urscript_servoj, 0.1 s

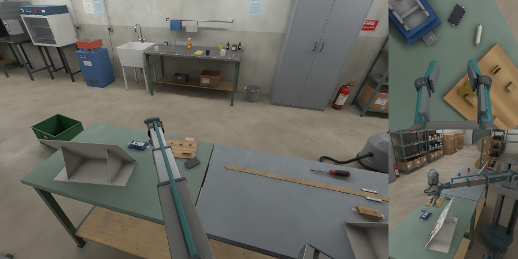R joints 37 85 183 171 0 -59 -25, 782 -543 922, 35 -26 -90, -24 -95 19, 45. Torso joints 710. Base. Camera 6 99 1716, 48 -66 -58, -81 -58 0
servoj([0.6380, 1.4805, 0.183, 0.171, -0.0024, -1.0243, -0.4328])
rq_move(134)
set_torso([0.710])
set_base([0.000, 0.000, 0.0000])

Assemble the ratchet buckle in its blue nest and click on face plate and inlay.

servoj([0.6868, 1.4914, 0.190, 0.179, -0.0034, -1.2341, -0.6804])
set_base([0.000, 0.000, 0.0001])
